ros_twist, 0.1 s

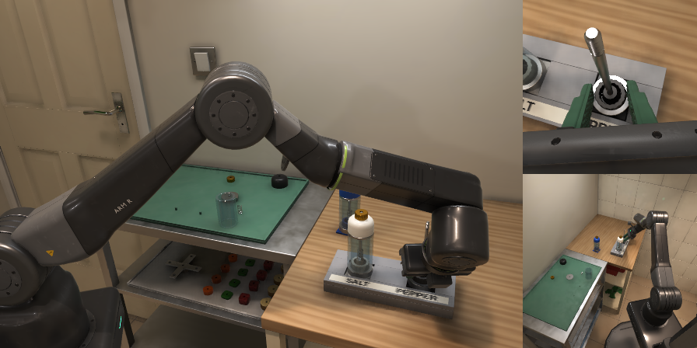R 758 -33 54, 16 62 -77, 97 -25 0, 38. Base. Camera 364 -651 603, 14 89 -43, 98 -19 -7

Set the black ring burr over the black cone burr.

twist: {linear: {x: 0.000, y: 0.000, z: 0.000}, angular: {x: 0.00, y: 0.00, z: 0.00}}
gripper: {position: 0.050}
cmd_vel: {linear: {x: 0.000, y: 0.000}, angular: {z: 0.00}}
